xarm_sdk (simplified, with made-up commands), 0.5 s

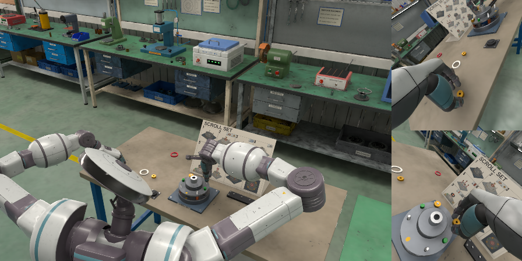R 713 -139 115, 0 0 -100, 98 20 0, 15, tips 21 41 153, 34 75 154, 8 77 154. L 703 372 43, 0 0 -100, -66 75 0, 31, tips 22 -32 153, 34 -83 154, 9 -83 154. Base. Camera -525 -457 1104, 83 25 -50, 29 -96 0
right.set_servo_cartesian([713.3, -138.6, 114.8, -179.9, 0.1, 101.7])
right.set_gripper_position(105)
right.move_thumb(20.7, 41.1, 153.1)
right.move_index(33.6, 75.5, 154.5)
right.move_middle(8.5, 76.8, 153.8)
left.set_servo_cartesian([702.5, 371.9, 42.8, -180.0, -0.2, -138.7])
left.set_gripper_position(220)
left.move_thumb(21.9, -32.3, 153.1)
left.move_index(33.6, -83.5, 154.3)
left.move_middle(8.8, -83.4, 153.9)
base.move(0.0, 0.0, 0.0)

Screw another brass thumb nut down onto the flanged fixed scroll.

right.set_servo_cartesian([712.7, -137.5, 105.8, -180.3, -0.2, 101.7])
right.set_gripper_position(4)
right.move_thumb(22.2, 49.7, 151.0)
right.move_index(32.7, 70.8, 153.7)
right.move_middle(9.3, 73.7, 153.3)
left.set_servo_cartesian([702.4, 371.8, 42.9, -180.0, -0.2, -138.7])
left.set_gripper_position(223)
left.move_thumb(22.4, -32.3, 153.1)
left.move_index(33.6, -84.0, 154.2)
left.move_middle(8.8, -83.5, 153.9)
base.move(-0.1, -0.2, 0.0)
